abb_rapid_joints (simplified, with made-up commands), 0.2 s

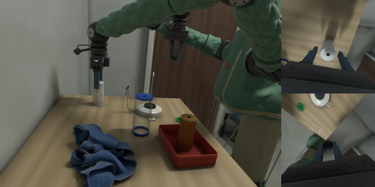R joints 107 14 -82 115 -71 93 -134, 518 158 226, 0 0 -100, 84 -55 0, 29. L joints -55 145 45 91 119 -69 38, 858 269 100, 0 0 -100, -1 -100 0, 67. Torso joints 466. Base. Camera 728 1070 339, -7 -94 -32, -100 4 8
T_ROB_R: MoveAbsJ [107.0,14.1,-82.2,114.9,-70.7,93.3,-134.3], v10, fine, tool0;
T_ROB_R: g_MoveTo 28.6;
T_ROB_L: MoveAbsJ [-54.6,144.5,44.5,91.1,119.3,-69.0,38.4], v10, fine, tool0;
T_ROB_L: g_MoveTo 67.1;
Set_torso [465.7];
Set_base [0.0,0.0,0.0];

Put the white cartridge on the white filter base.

T_ROB_R: MoveAbsJ [107.0,14.1,-82.2,114.9,-70.7,93.3,-134.2], v10, fine, tool0;
T_ROB_R: g_MoveTo 1.2;
T_ROB_L: MoveAbsJ [-55.3,144.5,44.2,91.5,118.8,-67.9,38.7], v80, fine, tool0;
